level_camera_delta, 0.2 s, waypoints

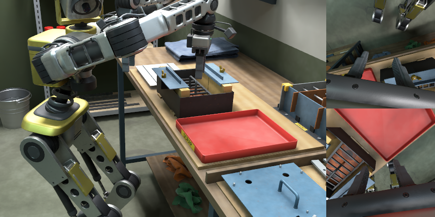R 123 392 1108, -1 100 0, -21 0 -98, 52. L -102 391 1156, 0 100 0, 21 0 98, 52. Base. Camera 601, 1 43 91, 100 -2 0

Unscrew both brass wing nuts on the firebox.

R498499500500500500500 L498500500500500500500 B503500503
